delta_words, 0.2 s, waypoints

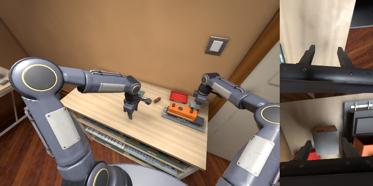R 380 614 479, 0 100 0, -42 0 -91, 76. L -39 567 380, 0 100 0, -42 0 -91, 57. Base. Camera 683, 0 72 69, 100 0 0

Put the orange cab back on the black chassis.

R left 1 down 17 L right 0 B500500500
